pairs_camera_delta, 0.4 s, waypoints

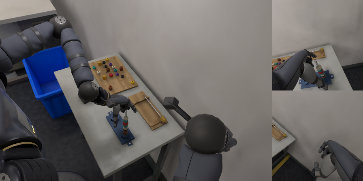R 185 155 565, -6 67 74, 78 -43 45, 21, tips 16 22 106, 17 73 107, 6 44 74, -10 40 66, -22 39 59. L -46 117 884, 21 82 53, -72 49 -48, 69, tips 15 10 124, 15 -104 124, 7 -44 72, -10 -41 63, -21 -40 56. Base. Camera 895, 6 -67 -74

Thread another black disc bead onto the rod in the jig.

R: position x=+0 y=+0 z=+0 grip=-1 thumb thumb_x=+0 thumb_y=+1 thumb_z=+0 index index_x=+1 index_y=+0 index_z=+0 middle middle_x=+0 middle_y=+0 middle_z=-1 ring ring_x=+0 ring_y=+0 ring_z=-1 little little_x=+1 little_y=-1 little_z=+0 | L: position x=-1 y=-4 z=-1 grip=-4 thumb thumb_x=+0 thumb_y=-5 thumb_z=+0 index index_x=+0 index_y=+6 index_z=+1 middle middle_x=+0 middle_y=+1 middle_z=+1 ring ring_x=+0 ring_y=+1 ring_z=+3 little little_x=+0 little_y=+1 little_z=+4
